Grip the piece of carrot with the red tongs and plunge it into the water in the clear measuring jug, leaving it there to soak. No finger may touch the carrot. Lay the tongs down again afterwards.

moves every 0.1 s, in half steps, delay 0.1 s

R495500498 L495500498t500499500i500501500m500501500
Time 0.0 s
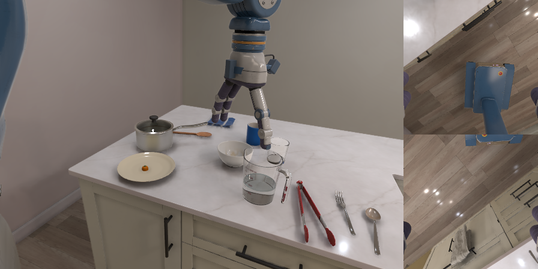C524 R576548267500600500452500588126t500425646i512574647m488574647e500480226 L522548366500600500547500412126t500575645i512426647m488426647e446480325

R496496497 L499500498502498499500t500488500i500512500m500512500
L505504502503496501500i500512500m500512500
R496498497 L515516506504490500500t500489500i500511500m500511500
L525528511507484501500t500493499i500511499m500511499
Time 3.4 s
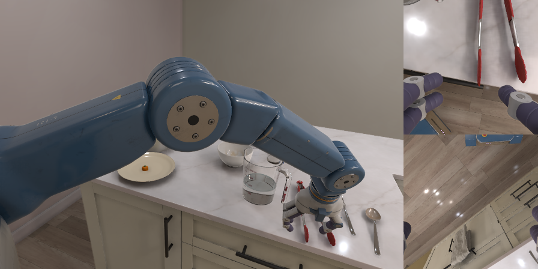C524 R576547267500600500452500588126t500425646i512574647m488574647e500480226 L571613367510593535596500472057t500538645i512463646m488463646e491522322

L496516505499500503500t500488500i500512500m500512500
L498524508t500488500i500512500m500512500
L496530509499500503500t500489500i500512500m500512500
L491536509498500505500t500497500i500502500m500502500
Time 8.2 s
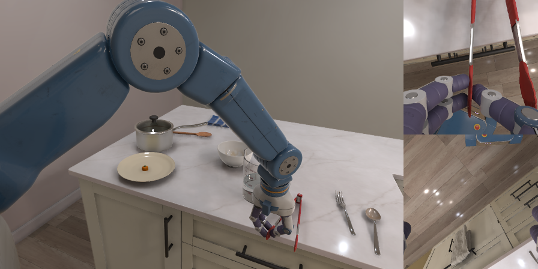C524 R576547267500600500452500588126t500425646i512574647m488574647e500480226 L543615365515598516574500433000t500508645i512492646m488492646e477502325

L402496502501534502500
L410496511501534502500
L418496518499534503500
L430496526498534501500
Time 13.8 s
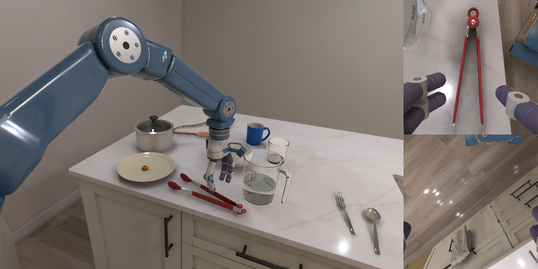C524 R576547267500600500452500588126t500425646i512574647m488574647e500480226 L520610408505600496440499420053t500536645i512465647m488465646e456511365

hold
hold
hold
L495506498499500498500t500495500i500505500m500505500
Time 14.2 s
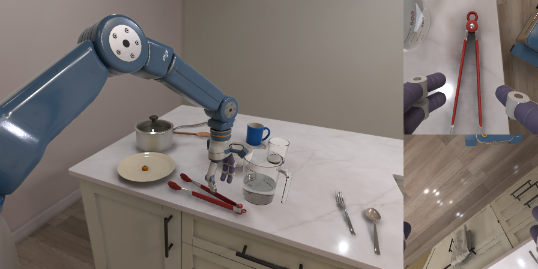C524 R576547267500600500452500588126t500425646i512574647m488574647e500480226 L520610408505600496440500420053t500536645i512465647m488465646e456510365

L496518497
L499534498498498497500t500495500i500505500m500505500
L499546498498498497500m500502500
L497550499t500494499i500505499m500505499
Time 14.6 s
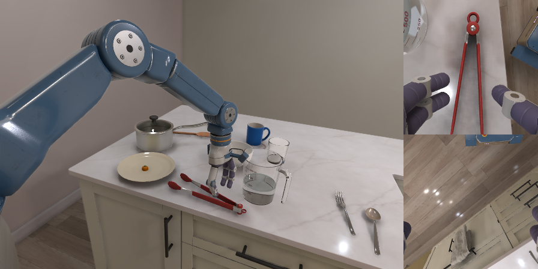C524 R576547267500600500452500588126t500425646i512574647m488574647e500480226 L521616408507600494440500420043t500531645i512470647m488470647e458514366

L495544498t500495500i500505500m500505500
L493532499i500505500
L493518499t500496500i500504500m500504500
L493506499t500496500i500505500m500504500
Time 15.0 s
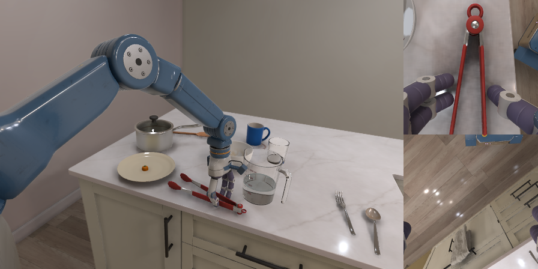C524 R576547267500600500452500588126t500425646i512574647m488574647e500480226 L521624408507600494440500420033t500526645i512475646m488475646e460518367

Lt500496500i500505500m500505500
Lt500501500i500505500
Li500505500m500499500
Lt500498500i500501500m500501500
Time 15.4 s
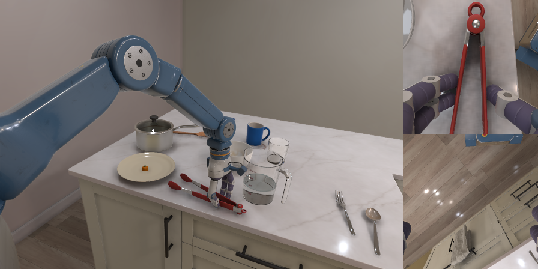C524 R576547267500600500452500588126t500425646i512574647m488574647e500480226 L521624408507600494440500420030t500526645i512480647m488477647e460518367

Lt500493498i500501499m500503499
Lt500490497i500503498m500506498
Lt500492498
hold
L493492499t500495499i500504499
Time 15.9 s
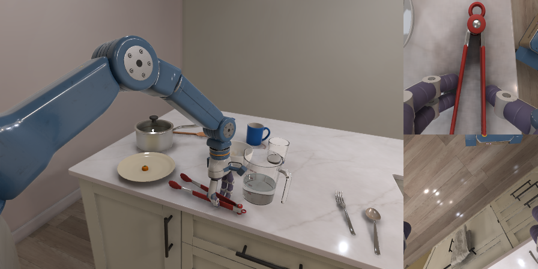C524 R576547267500600500452500588126t500425646i512574647m488574647e500480226 L521624408507600494440500420025t500522645i512480646m488478646e460518367

L491486500m500505499
L489474501499498498500
L488464502
L485448506499498498500
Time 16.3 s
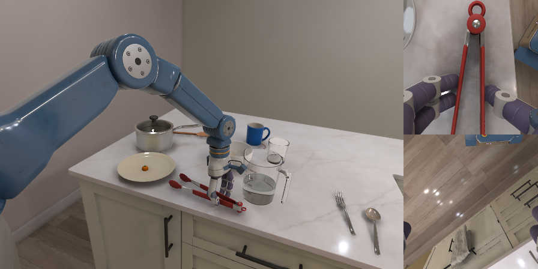C524 R576547267500600500452500588126t500425646i512574647m488574647e500480226 L521620408509599494441500420025t500521645i512480646m488478646e458516368

L480438509499496498500
L478430514498496497500
L478428517495494496500
L479436519495494496500
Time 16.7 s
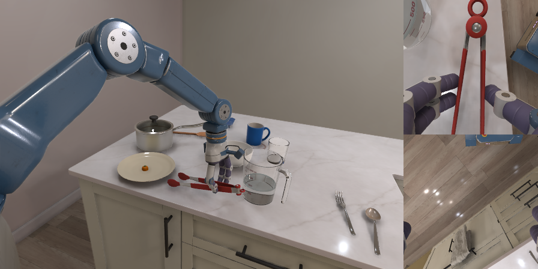C524 R576547267500600500452500588126t500425646i512574647m488574647e500480226 L519609410511599492442500419025t500522645i512481646m488478646e451510368

L479446516494494494500
L481464511497496495500
L483476507498496497500
L489486504
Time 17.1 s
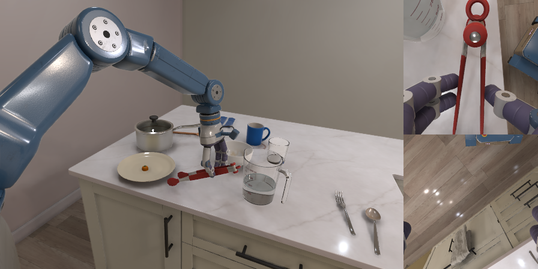C524 R576547267500600500452500588126t500425646i512574647m488574647e500480226 L516600413516598489445500417025t500522645i512481646m488478646e445508370

hold
hold
hold
hold
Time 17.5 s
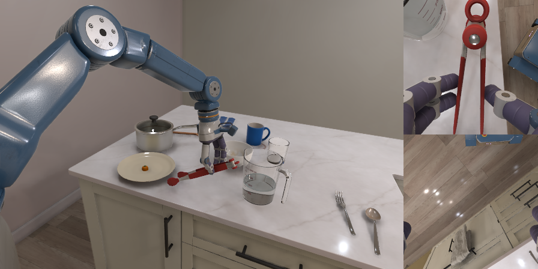C524 R576547267500600500452500588126t500425646i512574647m488574647e500480226 L516599414516598489445500416025t500522645i512481646m488478646e445508370

Lt500492497i500505499m500507498
Lt500485494i500511497m500512496
L491492500499500498500t500477490i500517494m500518493
L489486501498498497500m500517494
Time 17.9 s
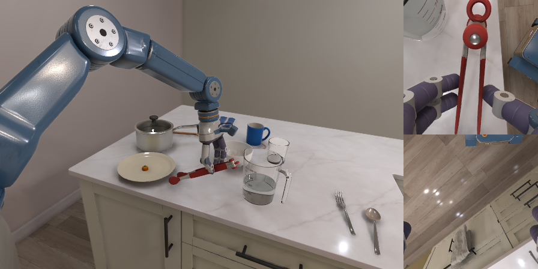C524 R576547267500600500452500588126t500425646i512574647m488574647e500480226 L516598414517598488445500417009t500513642i512487644m488486644e445508370

L485476506496496493500t500482493i500515495m500515495
L483468510495496491500m500513496
L477456515492494486500i500514496m500513495
L470450519487494482500t500484492i500514495m500514494
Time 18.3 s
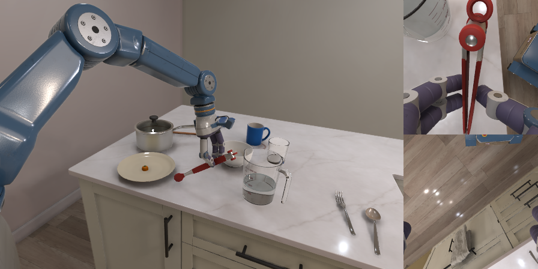C524 R576547267500600500452500588126t500425646i512574647m488574647e500480226 L514592416525595484447500415008t500512643i512488644m488487645e439507372

L462442526486492478500t500483492i500515495m500515494
L456436532484492475500
L447434537483490470500
L438436541482490469500
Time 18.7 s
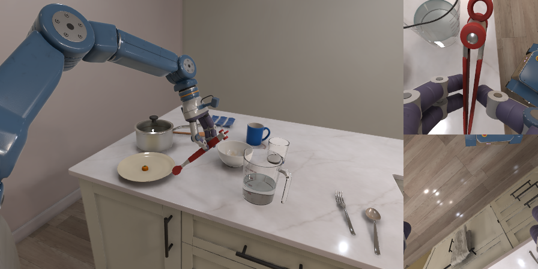C524 R576547267500600500452500588126t500425646i512574647m488574647e500480226 L508581422542588476451500413007t500513643i512488645m488487645e424509376

L427440546482490469500
L420446549483490470500
L412456552484488472500
L404464554484488472500
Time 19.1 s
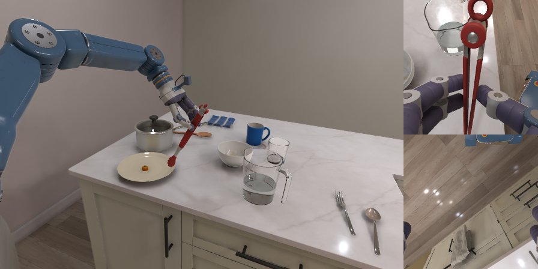C524 R576547267500600500452500588126t500425646i512574647m488574647e500480226 L492569435565570470458500409007t500513643i512488645m488487645e408518381

L398472551484488472500
L397478549488486475500
L395484545489486476500
L396488540492486477500
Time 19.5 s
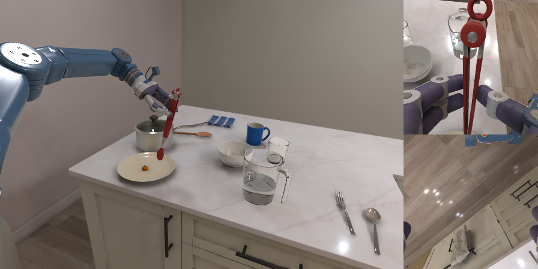C524 R576547267500600500452500588126t500425646i512574647m488574647e500480226 L475565445578556471465499406007t500513643i512488645m488487645e399529384

L406492530494488481500
L421492519496490484500
L446492505497492490500
L465494495499494494500
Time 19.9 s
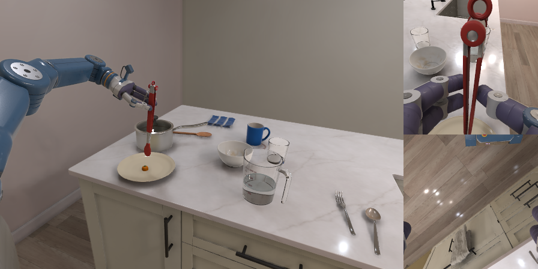C524 R576547267500600500452500588126t500425646i512574647m488574647e500480226 L460565453586544475472499404007t500513643i512488645m488487645e397536386

L481494487
hold
hold
L496496481
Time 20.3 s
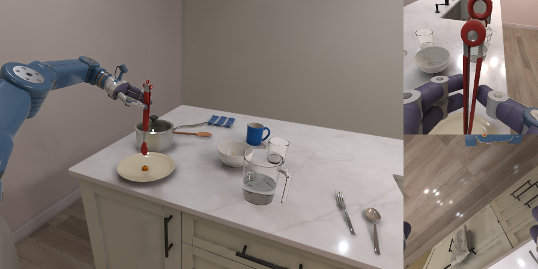C524 R576547267500600500452500588126t500425646i512574647m488574647e500480226 L458564454587543475473499404007t500513643i512488645m488487645e397537386

hold
Lt500485493i500513494m500512495
L495498482t500491497i500508497m500507498
L493504483t500495498i500505498m500504498
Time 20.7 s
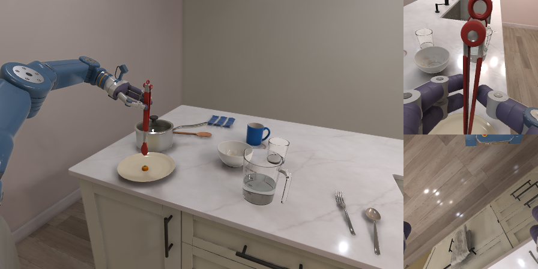C524 R576547267500600500452500588126t500425646i512574647m488574647e500480226 L458565454587543475473499404008t500514644i512488645m488487645e397537386

L491510484t500497499i500503499m500502499
L490514483t500498500i500501500m500501500
L488518484t500499500i500501500m500501500
L488518484t500498500i500501500m500501500
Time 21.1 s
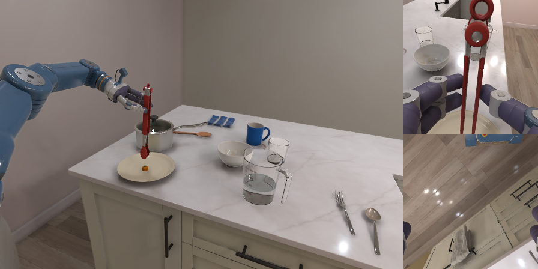C524 R576547267500600500452500588126t500425646i512574647m488574647e500480226 L457569454587544475473499404017t500519646i512485647m488483647e397539386

L487518482t500497499m500501499
L490516483t500496499i500502499
L490510483t500496499
L492504482i500503499
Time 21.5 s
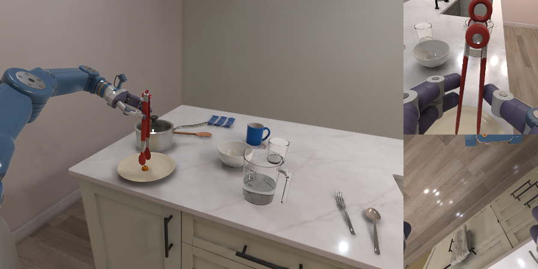C524 R576547267500600500452500588126t500425646i512574647m488574647e500480226 L456573454587543475473499404022t500520646i512482647m488480647e397541386

Lt500496499
L495496482i500503499m500504499
L495494482
hold
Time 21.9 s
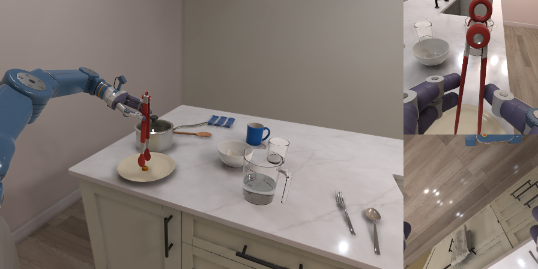C524 R576547267500600500452500588126t500425646i512574647m488574647e500480226 L456573454587543475473499404023t500521647i512482647m488480647e397541386

hold
L496498481m500504499
L496502481
L496508481
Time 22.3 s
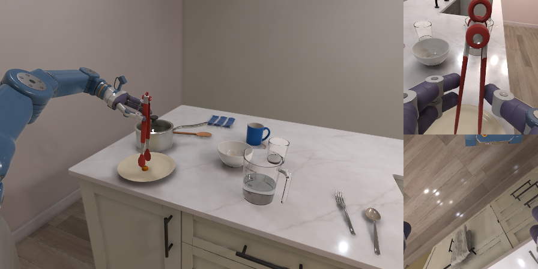C524 R576547267500600500452500588126t500425646i512574647m488574647e500480226 L456574454587544475473499404023t500521647i512482647m488480647e397541386

L496512481
L496512481
L495512482
L495508482
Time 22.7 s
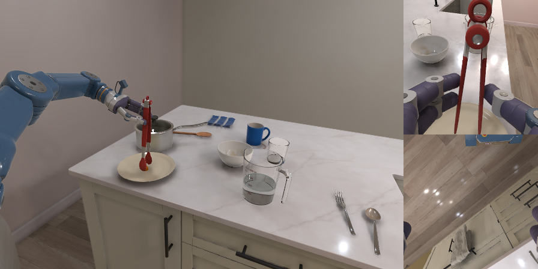C524 R576547267500600500452500588126t500425646i512574647m488574647e500480226 L457578454587544475473499404023t500521647i512482647m488480647e397542387

L495504482
L495500482
L495502482
hold
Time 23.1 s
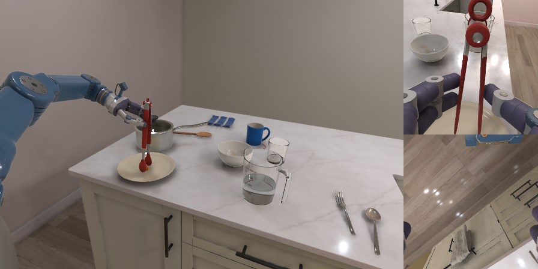C524 R576547267500600500452500588126t500425646i512574647m488574647e500480226 L457579454587543475473500404023t500521647i512482647m488480647e397542387

hold
L494500485
hold
hold
Lt500494498i500504499m500505499
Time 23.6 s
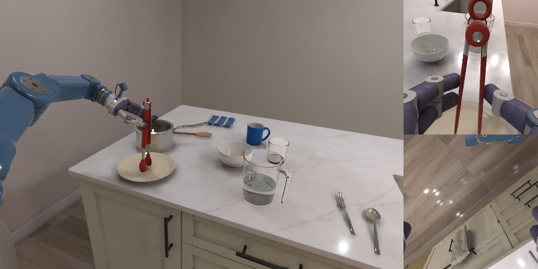C524 R576547267500600500452500588126t500425646i512574647m488574647e500480226 L457579454587543475473500404022t500521647i512482647m488480647e397543387

L496498484t500487495i500509497m500510497
Lt500479491i500515495m500516495
Lt500475488i500519493m500520493
Lm500519493
Lt500479490i500517493
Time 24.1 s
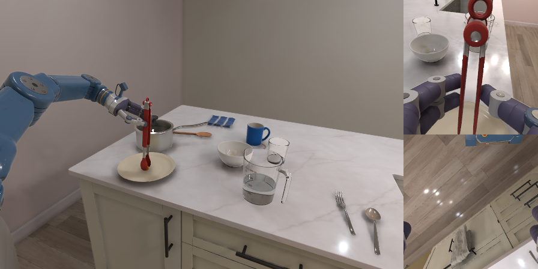C524 R576547267500600500452500588126t500425646i512574647m488574647e500480226 L457579454587543476473500404015t500516645i512485646m488483647e397542387

hold
L493494483
L493480483
L495464482
L495450482
L494448481
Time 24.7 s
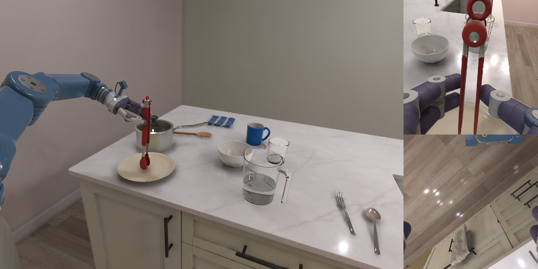C524 R576547267500600500452500588126t500425646i512574647m488574647e500480226 L457575454587544475473499404015t500516645i512485646m488483647e396541386

L495456480
L496470481
L495482482
hold
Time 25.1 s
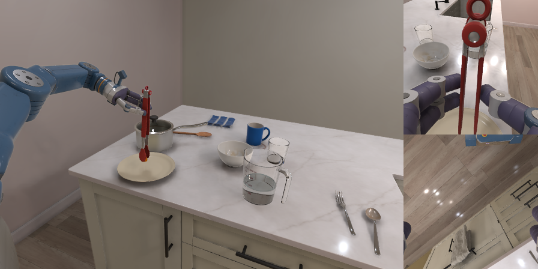C524 R576547267500600500452500588126t500425646i512574647m488574647e500480226 L457568454587544475473499404015t500516645i512485646m488483647e397539386

hold
hold
hold
hold
L495496480
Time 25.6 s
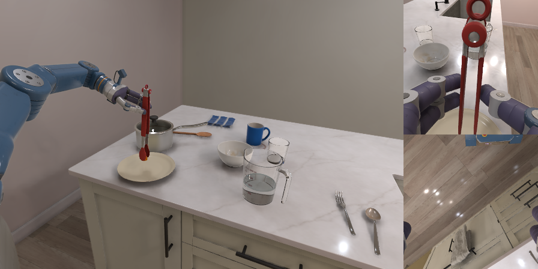C524 R576547267500600500452500588126t500425646i512574647m488574647e500480226 L457568454587544475473499404015t500516645i512485646m488483647e396539386

L497496479
hold
hold
hold
L500492479
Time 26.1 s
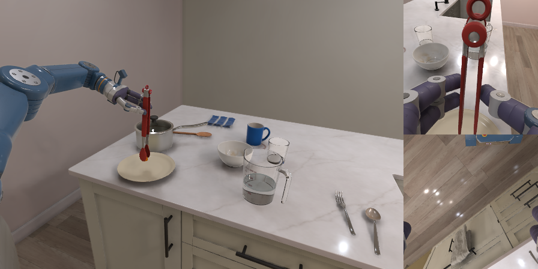C524 R576547267500600500452500588126t500425646i512574647m488574647e500480226 L457568454587544475473499404015t500516645i512485646m488483647e395539386

L509486479
L522478474501502497500
L536472471
L554464465500504496500
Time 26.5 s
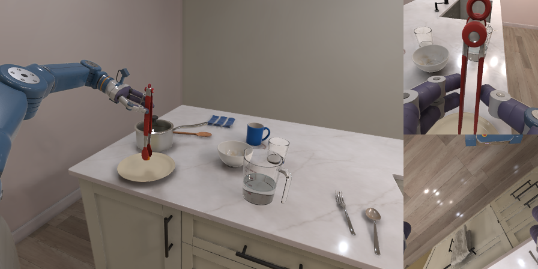C524 R576547267500600500452500588126t500425646i512574647m488574647e500480226 L461566453587543475472500404015t500516645i512485646m488483647e396537385

L566458463500504496500
L578454456499504494500
L584450453499504494500
L585446452499502494500
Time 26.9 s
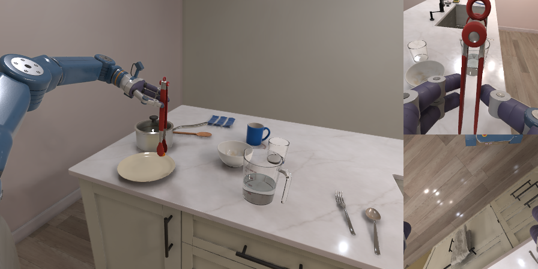C524 R576547267500600500452500588126t500425646i512574647m488574647e500480226 L477558448587540471469500405015t500516645i512485646m488483647e401530385

L585448452499502494500
L585448452499502494500
L586450454499502494500
L586452454499502494500
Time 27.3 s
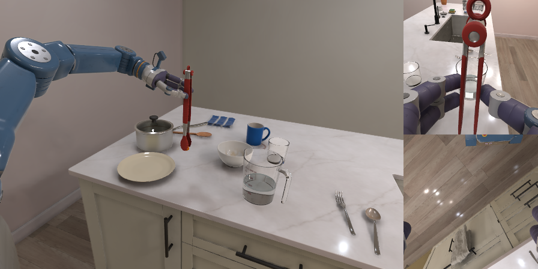C524 R576547267500600500452500588126t500425646i512574647m488574647e500480226 L497548440588537469466501406015t500516645i512485646m488483647e409521383

L586454454499502494500
L587456451499500494500
L587460451499500494500
L587466451501500493500
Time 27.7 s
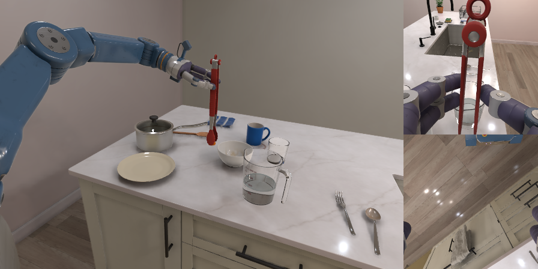C524 R576547267500600500452500588126t500425646i512574647m488574647e500480226 L517539432588533467464502407015t500516645i512485646m488483647e421514379

L589474450
L582484454500500496500
L572494457500500496500
L559502462
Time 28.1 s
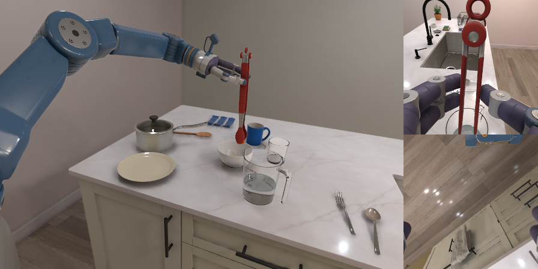C524 R576547267500600500452500588126t500425646i512574647m488574647e500480226 L537535424589530466463503407015t500516645i512485646m488483647e434511375

L543506471
L525506479
L511506487501500497500
L499504494
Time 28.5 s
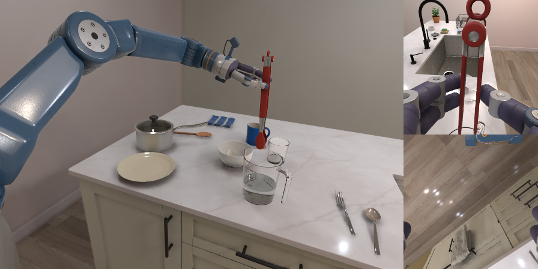C524 R576547267500600500452500588126t500425646i512574647m488574647e500480226 L547537419589530465463504407015t500516645i512485646m488483647e440511374

hold
hold
hold
hold
hold
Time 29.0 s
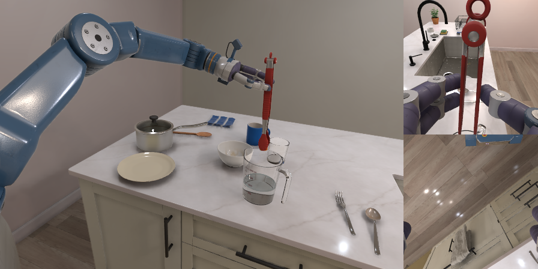C524 R576547267500600500452500588126t500425646i512574647m488574647e500480226 L548537418589529465462504408015t500516645i512485646m488483647e441511374

L490496499
L488496500
hold
hold
hold
